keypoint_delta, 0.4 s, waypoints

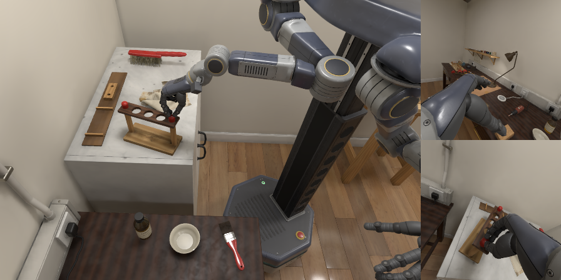R -101 612 647, -11 99 -11, -96 -8 25, 3, tips 16 39 124, 24 56 125, 6 57 126, -10 40 66, -21 39 60. L 354 546 198, -84 54 9, 32 33 89, 96, tips 15 12 123, 21 -106 124, 4 -106 125, -13 -107 122, -28 -104 102. Base. Camera 779, 3 75 66, 100 -4 0

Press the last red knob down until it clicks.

R499509500508500500500500502t498498501i500499500m500499499r500501500l500500500 L499500500500500500500500500 B500500500
